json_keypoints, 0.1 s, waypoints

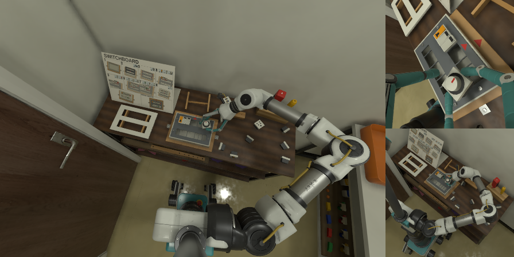R 513 -34 125, -10 58 -81, 15 -79 -59, 45, tips 0 -28 199, 26 14 200, -26 13 200. Base. Camera 163 -3 953, 36 4 -93, 9 -100 -1
{"arm": {"points": [525.3, -104.2, 221.9, 508.7, -8.6, 144.3, 518.2, -60.1, 106.0], "thumb": [0.0, -27.5, 199.4], "index": [26.2, 13.9, 199.5], "middle": [-26.0, 13.3, 199.6]}, "base": [0.0, 0.0, 0.000]}

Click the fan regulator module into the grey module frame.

{"arm": {"points": [531.0, -46.7, 198.3, 543.9, 51.0, 125.4, 539.3, 13.5, 91.8], "thumb": [0.0, -27.8, 199.4], "index": [9.2, 10.9, 196.6], "middle": [-11.0, 11.4, 196.6]}}
